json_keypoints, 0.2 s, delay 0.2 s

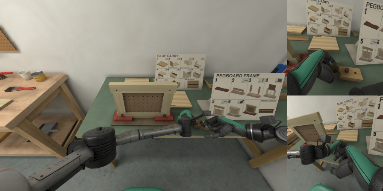R 336 -275 137, -10 75 -66, 99 5 -9, 13, tips 15 27 124, 15 67 125, 7 43 74, -10 40 66, -22 39 59. L 460 -302 49, 11 -69 -72, -99 -16 0, 14, tips 15 -26 124, 15 -68 125, 7 -43 75, -10 -40 66, -22 -39 59. Base. Head 0 39. Camera 103 0 557, 75 0 -66, 0 -100 0
{"right": {"points": [347.9, -364.7, 216.0, 319.4, -276.0, 138.7, 352.3, -274.3, 135.6], "thumb": [15.0, 27.2, 124.1], "index": [14.9, 67.1, 125.3], "middle": [6.6, 43.4, 74.0], "ring": [-10.0, 40.4, 66.0], "little": [-21.6, 39.5, 59.2]}, "left": {"points": [446.9, -219.5, 135.4, 443.6, -304.6, 49.2, 477.2, -299.2, 49.3], "thumb": [14.9, -26.4, 124.0], "index": [14.9, -67.5, 125.4], "middle": [6.7, -43.2, 74.6], "ring": [-9.8, -40.3, 66.0], "little": [-21.5, -38.9, 59.4]}, "base": [0.0, 0.0, 0.000], "head": [0.002, 0.680]}

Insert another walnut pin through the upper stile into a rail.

{"right": {"points": [347.9, -364.7, 216.0, 319.4, -275.9, 138.6, 352.2, -274.2, 135.5], "thumb": [15.1, 27.0, 124.2], "index": [15.5, 66.3, 125.5], "middle": [6.5, 43.4, 74.1], "ring": [-10.0, 40.5, 65.5], "little": [-21.4, 39.6, 59.2]}, "left": {"points": [446.2, -219.6, 131.0, 443.1, -304.6, 44.8, 476.3, -299.3, 44.9], "thumb": [15.0, -26.3, 124.0], "index": [14.7, -67.7, 125.4], "middle": [6.6, -43.2, 74.7], "ring": [-9.8, -40.6, 65.2], "little": [-20.9, -39.7, 58.5]}, "base": [0.1, 0.2, 0.000], "head": [0.003, 0.680]}
